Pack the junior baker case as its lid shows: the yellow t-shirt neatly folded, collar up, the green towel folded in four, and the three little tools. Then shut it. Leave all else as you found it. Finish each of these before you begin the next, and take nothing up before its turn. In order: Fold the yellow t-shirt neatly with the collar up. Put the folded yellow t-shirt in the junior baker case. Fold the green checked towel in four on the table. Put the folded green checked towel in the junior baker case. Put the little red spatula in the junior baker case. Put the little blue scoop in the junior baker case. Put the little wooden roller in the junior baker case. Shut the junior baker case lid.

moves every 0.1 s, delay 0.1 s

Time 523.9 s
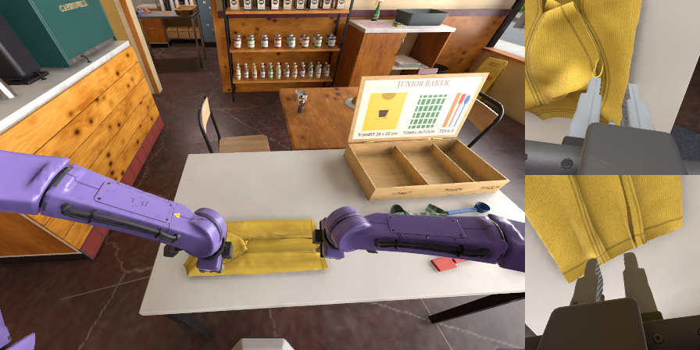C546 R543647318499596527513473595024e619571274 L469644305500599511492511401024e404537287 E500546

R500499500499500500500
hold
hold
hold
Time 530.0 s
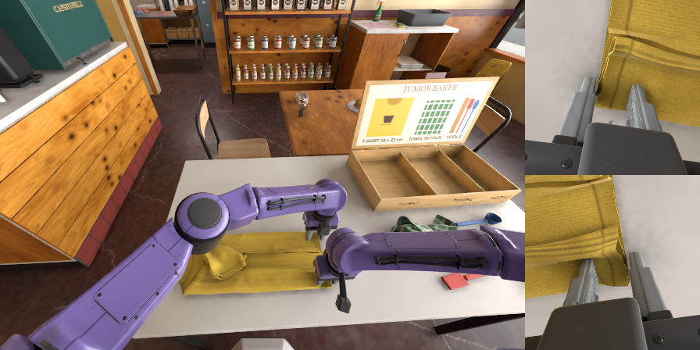C546 R545661297500600503600500504034e619574274 L543661331500600497400500496034e471582297 E500546

R500504500 L500504500
hold
hold
R501503500
R501503500500500500466 L500503500500500500490
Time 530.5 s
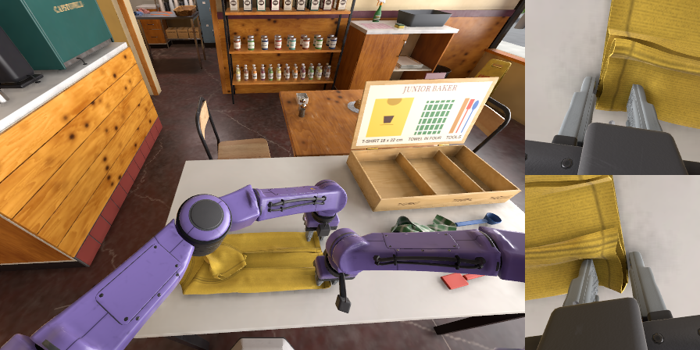C546 R545661297500600503600500504034e619574274 L543661331500600497400500496034e471582297 E500546

L500503501500500500490
L501503501500500499490
L501503501500500499490
L501503500500500499490
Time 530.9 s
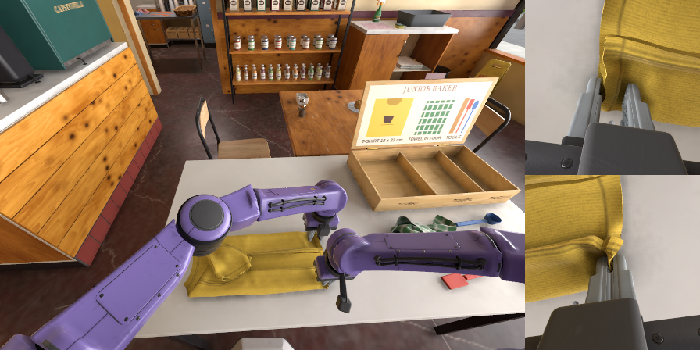C546 R545661297499600503600501505004e620574274 L543661331500600497400500496015e471582297 E500546

L500503500500500500493
L501503500500500500493
L501503500500500500494
hold
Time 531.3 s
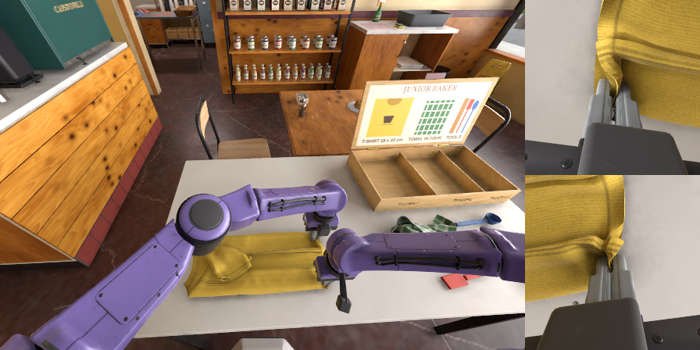C546 R545661297499600503600500505004e620574274 L543661331500600497400500495006e471582297 E500546

hold
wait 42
R503500501500500498500 L502500501500500498500
R506498501500500495500 L505497501499500496500
R511496501501500492500 L510496501499500493500
